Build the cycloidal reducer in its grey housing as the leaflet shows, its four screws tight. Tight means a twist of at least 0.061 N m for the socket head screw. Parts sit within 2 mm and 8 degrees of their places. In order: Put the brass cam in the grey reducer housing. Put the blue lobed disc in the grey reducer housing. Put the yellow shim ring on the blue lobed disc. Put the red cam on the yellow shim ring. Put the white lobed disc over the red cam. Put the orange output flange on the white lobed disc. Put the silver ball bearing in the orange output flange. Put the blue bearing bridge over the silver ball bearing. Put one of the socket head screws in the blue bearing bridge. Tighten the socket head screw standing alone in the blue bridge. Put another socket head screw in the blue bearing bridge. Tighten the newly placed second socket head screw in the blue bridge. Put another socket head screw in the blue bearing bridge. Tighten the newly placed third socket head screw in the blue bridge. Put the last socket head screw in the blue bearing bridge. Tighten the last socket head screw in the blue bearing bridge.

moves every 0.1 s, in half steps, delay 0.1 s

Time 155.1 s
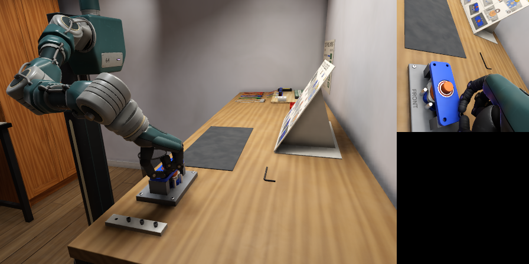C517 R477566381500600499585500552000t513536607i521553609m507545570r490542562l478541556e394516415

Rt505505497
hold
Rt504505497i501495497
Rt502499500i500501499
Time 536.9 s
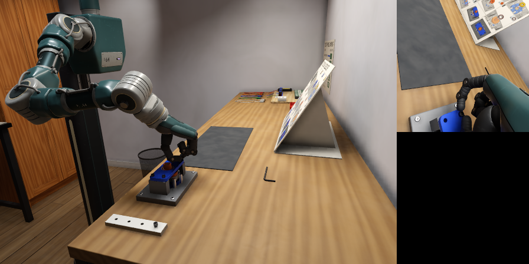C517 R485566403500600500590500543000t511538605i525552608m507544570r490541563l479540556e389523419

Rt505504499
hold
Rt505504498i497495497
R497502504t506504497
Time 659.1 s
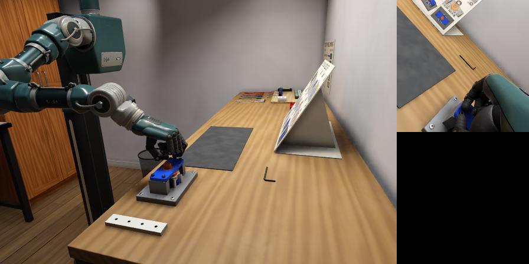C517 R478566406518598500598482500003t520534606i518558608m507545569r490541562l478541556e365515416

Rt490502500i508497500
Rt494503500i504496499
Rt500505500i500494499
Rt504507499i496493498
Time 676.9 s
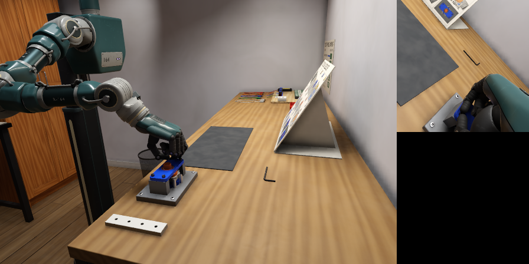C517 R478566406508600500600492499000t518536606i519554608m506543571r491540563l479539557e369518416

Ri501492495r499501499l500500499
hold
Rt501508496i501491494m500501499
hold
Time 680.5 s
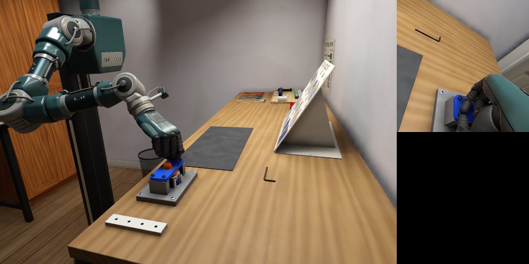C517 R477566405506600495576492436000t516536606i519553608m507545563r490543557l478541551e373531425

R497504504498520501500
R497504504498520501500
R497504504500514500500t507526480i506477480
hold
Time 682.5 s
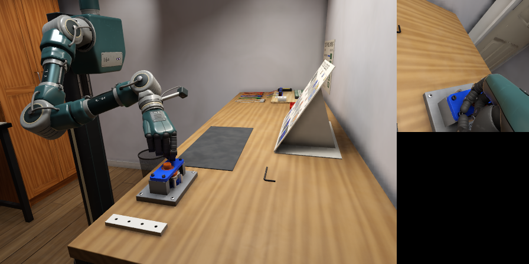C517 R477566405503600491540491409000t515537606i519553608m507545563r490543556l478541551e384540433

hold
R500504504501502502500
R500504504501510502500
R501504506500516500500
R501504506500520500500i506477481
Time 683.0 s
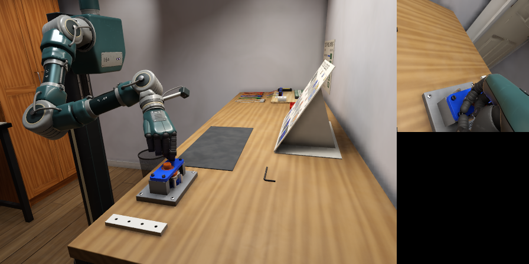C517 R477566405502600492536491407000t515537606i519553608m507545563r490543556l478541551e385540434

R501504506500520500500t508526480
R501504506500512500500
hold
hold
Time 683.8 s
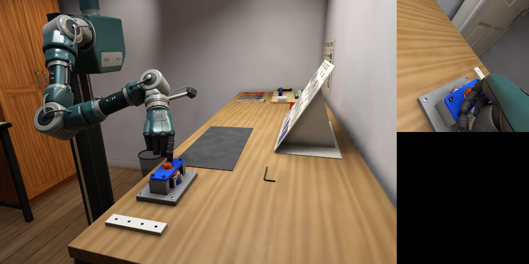C517 R476566405501600491517491402000t515537606i519554608m507545563r490543556l478541551e391543437

Rt509526479
R503504505501504502500
hold
hold
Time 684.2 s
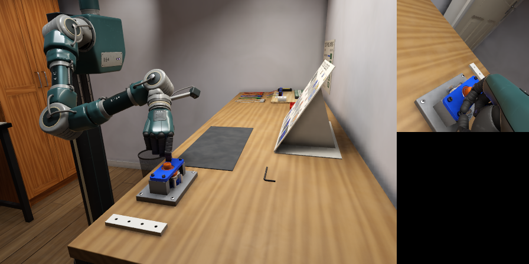C517 R476566405500600491510491401000t515537606i519553608m507545563r490543556l478541551e393543439

R503502505490502498500t507521486i504482487
R504500507481506498500t503508496i502493496
R505500506486508498500t500499500i500501500
R504500504496506500500t500498500
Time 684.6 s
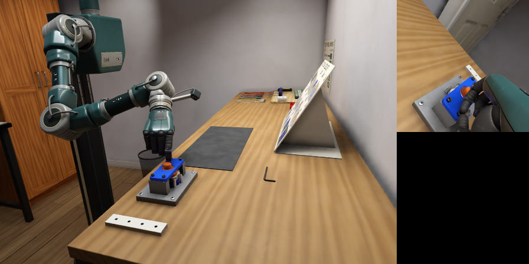C517 R476566405501599483507483402000t515537606i520554608m507545563r490543556l478541551e393544439

Rt500497500i498502500
R500500504500490500500t500497500i499502500e487494488
R499500503500460500500t500494501i499507500m500500502r500499501l500499501e450484472
R497498499500432500500t501495500m500499505r500499502l501499504
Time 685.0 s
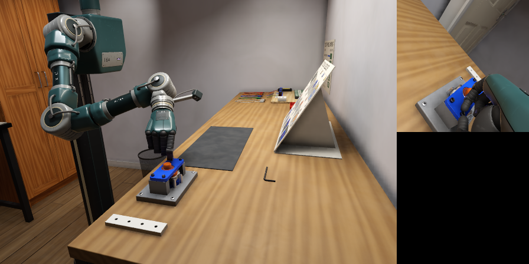C517 R477566406501599483512483402002t515534606i518557608m507545563r490543556l478541551e394544439

R497496499499420498500t502496501m500500506r500497504l500499503
R499496498501420497500t503498501i500501500m500500506r500498506l501498503
R500496500502420499500i500499500m500500505r500500504l501498503e421432441
R501496502502422499500m500500502r500500504l501499503
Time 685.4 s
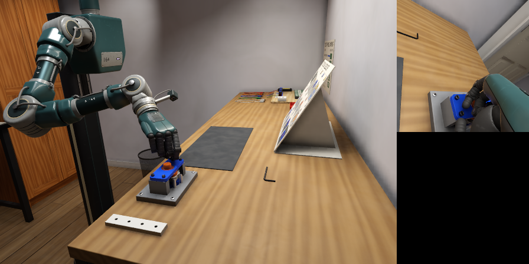C517 R477566406510599486563483425009t518530606i518562608m507544570r490540562l478539556e376536430

R501498502502422499500t499503500m500500502
R503498501501422497500t499503500l500500502
R502498499503428496500r500500502
R500498500503438496500m500500501
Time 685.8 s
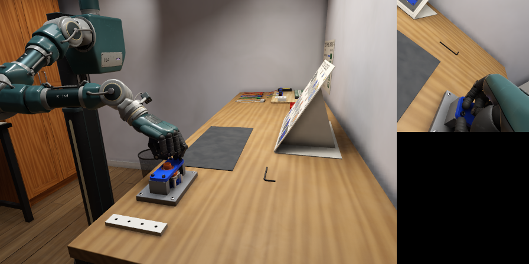C517 R478567406515599494595484472006t517532607i518561608m507544573r490540565l479538559e365519418

R502498499501452497500l500501501
R502496499499474498500
hold
Rt499502499
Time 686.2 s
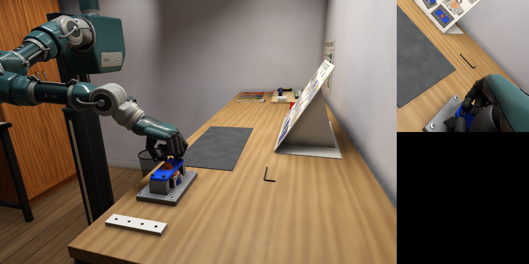C517 R478567406516599499599484499006t518531607i518561608m507544574r490540566l479539560e366509413

hold
Rt499503498
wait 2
R503496501502498499500t499504498
hold
R503494501
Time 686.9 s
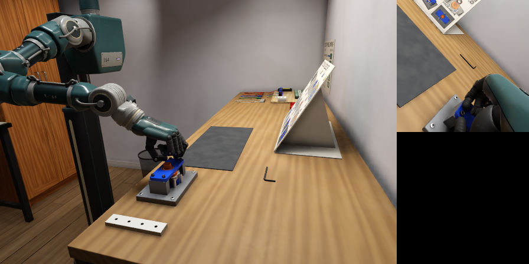C517 R478567406517599500599483499006t518531607i518561608m507544574r490540566l479539560e366509413

R504494500499500498500
Rt499505498
R503496501
R503496501499500503500t499502499i501495500
R504494500499500512500t500501499i501494500
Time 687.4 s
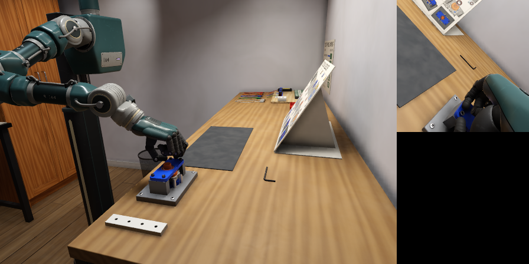C517 R478567406517599500599483500006t518531607i518561608m507544574r490540566l479539560e366509413

R506492499499500516500i501494499
Rt499501499i500494499
Rt499505497i500497498r500500499
Rt500517491i502489492m500500498r500500497l500500498
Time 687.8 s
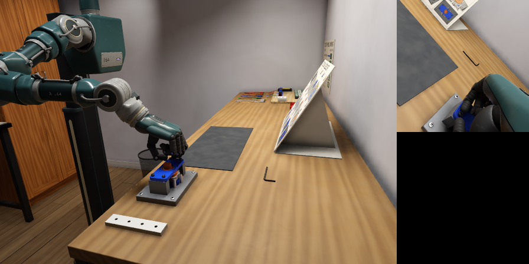C517 R478566405509600500600491500004t519530608i519554608m507544574r490540566l479539560e369509412

R501496502t502526483i505482485m500500497l501500497
Rt502529479i505478481m500500497r500500497
Rm500500497r500500497l501501497
Rt502530477i506476480m500500497
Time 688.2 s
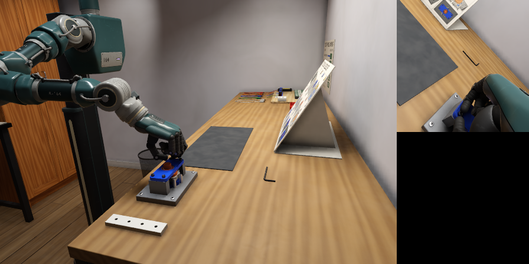C517 R478566405509600500600491500003t519532609i519554608m507544570r491540563l479539557e369509412

Rm500500497r499500497l500500498
Rm500500497r499500497l500500498
Ri506476479m500500497l500500498
Rm500500497r500501497l500501498
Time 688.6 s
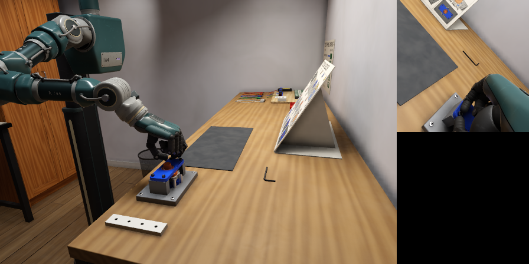C517 R478566405509600500600491500002t519532609i519554608m507544566r490540559l479540554e369509412

Rm500500497l500501498
Rm500501498
Rr500501499l500501499
Rr500502499l500501499
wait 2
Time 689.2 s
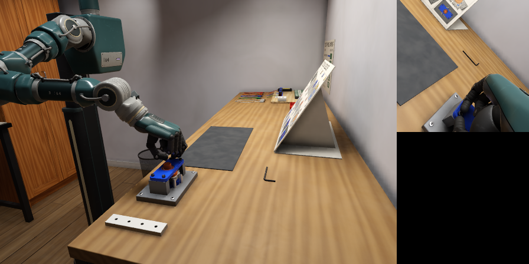C517 R478566405509600500600491500003t519532609i519554608m507545563r490543556l478542551e369509412

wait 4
R504498500499502498500
R503498501499510498500
R503498501499518498500
R504498500499520498500
R504498500500520500500
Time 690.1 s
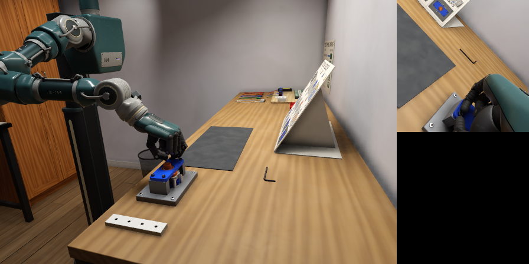C517 R478566405509600499599491492002t519532609i519554608m507545563r490543556l478542551e368510412

R503498501500520500500
R503498501499520498500i506476480
R503498501499520498500t504529476
R503498501499520498500
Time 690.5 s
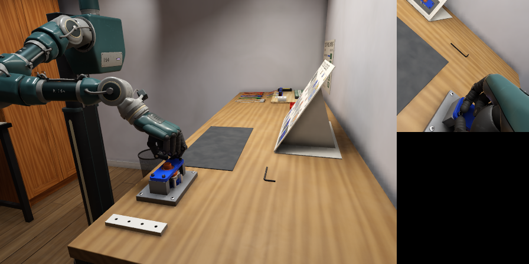C517 R478566405508600498597491477002t518533609i519553608m507545563r490543556l478542551e368512413

R503498501499520498500
R503500501499520498500i506477480
R501500502500520500500
R501498502500520500500
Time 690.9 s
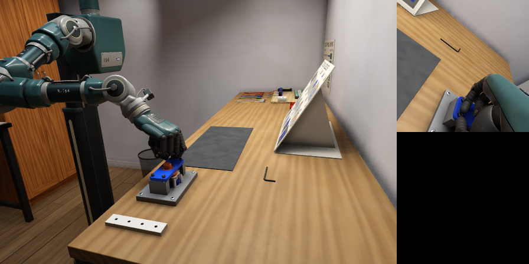C517 R478566405508600497592491463001t516533609i519553608m507545563r490543556l478542551e368515415

R501498502499520498500
R501500502499520498500
R501500502499520498500
R500500500498522501500t508529475
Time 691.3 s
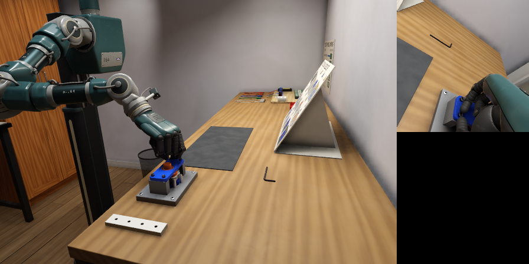C517 R478566405508600496586491450001t515533609i519553608m507545563r490543556l478542551e370518417

R500500500500522500500
R501500502499518498500
R501500502499510498500i506477481
hold
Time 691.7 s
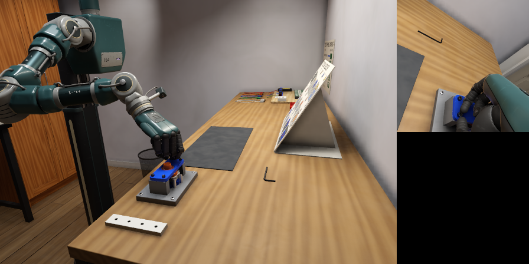C517 R477566405507600495578491439001t515533609i519553608m507545563r490543556l478542551e371522419

hold
R501500502500510500500
R501500502500520500500
R502500504499522498500
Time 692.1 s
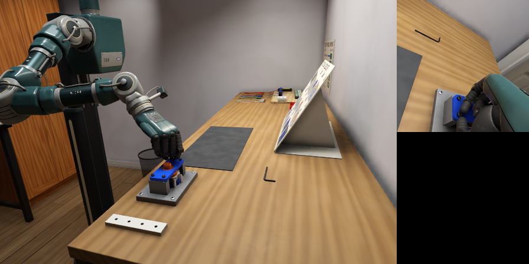C517 R477566405507600495576492436001t515533609i519553608m507545563r490543556l478542551e372523419

R502500504499520498500
R504500503497514499500t509529474
hold
R504500504500502500500i506478482
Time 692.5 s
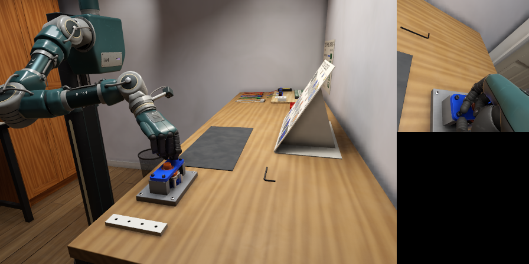C517 R477566405506600493567491426001t515533609i519553608m507545563r490543556l478542551e374526421

hold
hold
R504498504499504498500t507525483i504482487
R507496505499506498500t503509495i502493496
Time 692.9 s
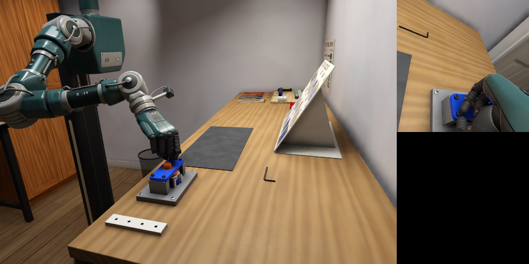C517 R477566405506600494567491426001t515534609i519553608m507545563r490543556l478542551e375526421

R507496505499508498500t500499500i500501500
R507496505499508498500t500499500
R505498506500502500500t501498499i499503500
R502498504500490500500t502498499i499503500
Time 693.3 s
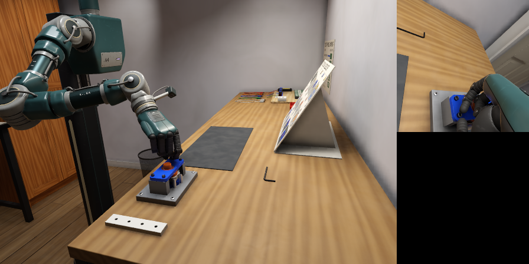C517 R477566405506600493563491423003t513532610i519553608m507545563r490543556l478542551e376528422

R501494502500456500500t503496498i499506500m500499502r500499501l500499501e467456474
R501492502500424500500t504499498i499506500m500499505r500497503l500500503
R498494501500412500500t502502498m500498507r500498506l500499504
R499496503501414497500t501504499m499499507r500499504l501497504e478420462
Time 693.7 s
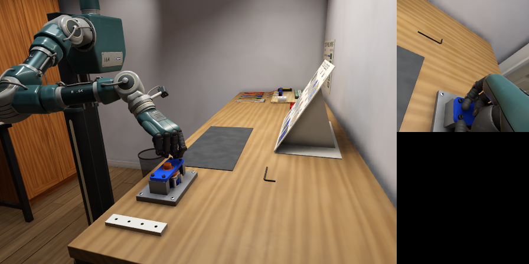C517 R478565406507600495584492446009t516528608i518560608m507544565r490541557l478541552e371519417

R503498501501422497500m499500505r500500503l501498505
R502500499501432497500m500500502r500500502
R501500502501442497500t500501500m500500502r500500502
R501498502501466497500t500501499r500500502l500500502
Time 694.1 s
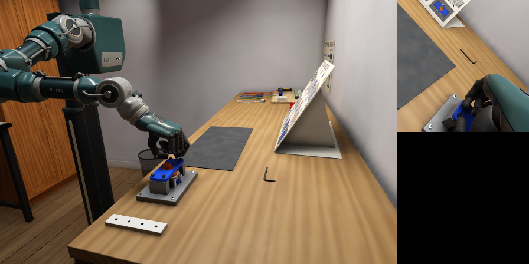C517 R478566406508600499600492501006t517532607i518562608m506543572r490540563l479539558e369508411

Rr500500502
Rm500501501r500500502
hold
hold
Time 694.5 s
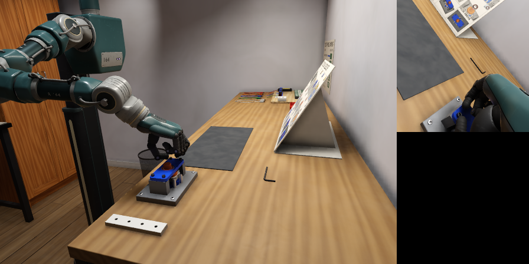C517 R479566406509600501598491515005t517533606i518562608m506543574r490540566l478539560e371508411

R498502505
R496504506501500502500
hold
R499500503
hold
